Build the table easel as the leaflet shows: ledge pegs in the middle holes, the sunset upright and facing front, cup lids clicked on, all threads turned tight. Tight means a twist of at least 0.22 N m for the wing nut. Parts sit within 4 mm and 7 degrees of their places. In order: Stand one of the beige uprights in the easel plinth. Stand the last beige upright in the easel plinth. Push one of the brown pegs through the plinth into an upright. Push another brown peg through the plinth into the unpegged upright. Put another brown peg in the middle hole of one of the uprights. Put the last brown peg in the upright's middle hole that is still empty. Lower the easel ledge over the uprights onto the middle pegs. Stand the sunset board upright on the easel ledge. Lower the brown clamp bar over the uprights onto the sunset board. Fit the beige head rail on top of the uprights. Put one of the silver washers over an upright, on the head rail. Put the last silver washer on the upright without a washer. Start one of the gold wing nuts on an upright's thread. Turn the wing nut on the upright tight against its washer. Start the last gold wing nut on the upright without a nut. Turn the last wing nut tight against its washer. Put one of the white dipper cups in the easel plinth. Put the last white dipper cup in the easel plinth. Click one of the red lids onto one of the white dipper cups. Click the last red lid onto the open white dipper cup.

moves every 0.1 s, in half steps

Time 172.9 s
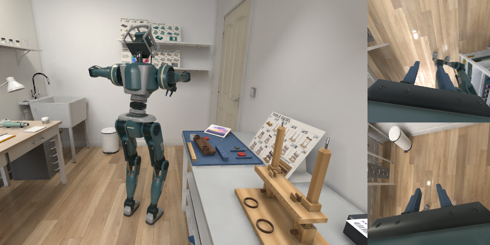C515 R463565756467587536591520535038e507509667 L368551713500600499593499464046e301505679

hold
hold
R504502495500502500500
R511504489500508497500
R526508477498516496500
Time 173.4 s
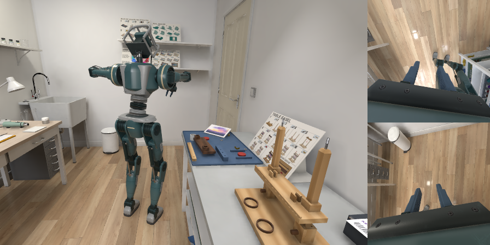C515 R464566755469588536592519533038e509508666 L368551713500600499593499464046e301505679

R539512464498524493500
R549516454496530492500
R552516450495534491500
R555518447493536489500
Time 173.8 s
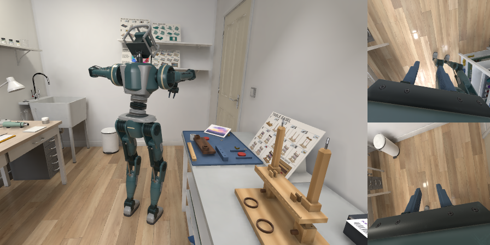C515 R474569746482590540598514512038e519503660 L368551713500600499593499464046e301505679

R556518445492536491500
R557520443492536491500
R557520443492536491500
R557518443491538493500
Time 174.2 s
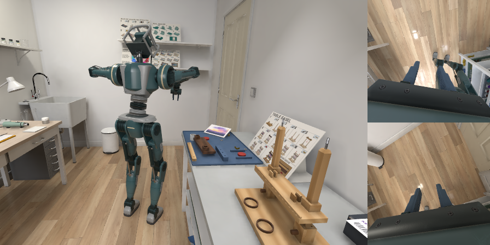C515 R487573734499593538599507485038e526498653 L368551713500600499593499464046e301505679

R557518443491538493500
R560518443491536493500e520482475
R559518442491536493500e520486475
R559516442489536494500e520492475
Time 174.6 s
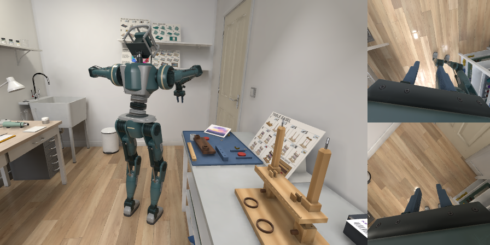C515 R499577721514594530590501457038e531495648 L368551713500600499593499464046e301505679

R557518441488536496500
R558518439488536496500
R557518441488536496500
R558518439488534496500
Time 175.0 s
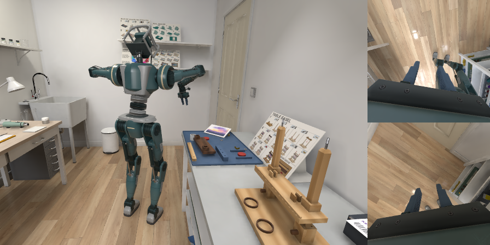C515 R512580708523596517576494435038e535495641 L368551713500600499593499464046e301505679

R558518439488534496500
R556518439487536497500
R556518439487536497500e524522466
R557518438488536499500
